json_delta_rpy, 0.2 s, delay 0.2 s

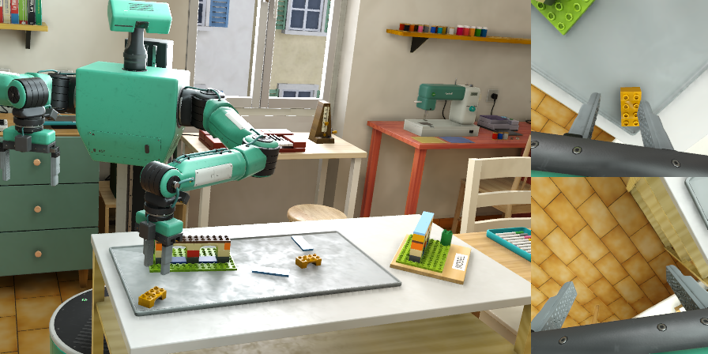R 633 -87 1000, 0 1 -100, 0 100 1, 110. L 739 260 861, -1 -1 -100, 56 83 -1, 46. Base. Camera 2073 569 1514, -95 -6 -29, -9 99 9

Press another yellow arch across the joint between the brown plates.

{"right": {"position": {"x": -0.1, "y": -0.4, "z": 0.0}}, "left": {"position": {"x": 6.4, "y": 0.6, "z": -3.8}, "rotation": {"roll": 0.1, "pitch": 0.1, "yaw": 2.6}}}
